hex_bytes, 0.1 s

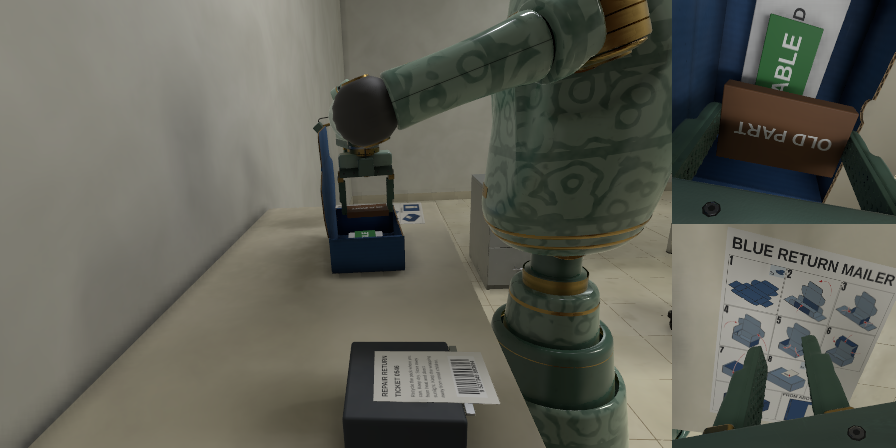R 29 211 1152, 0 100 0, -30 0 96, 28. L 51 237 849, 0 100 -1, 100 0 -1, 89. Base. Camera 349, -2 30 95, 100 7 0

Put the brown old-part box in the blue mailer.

800800800800800800BE78237F98097FC80180937C800800800
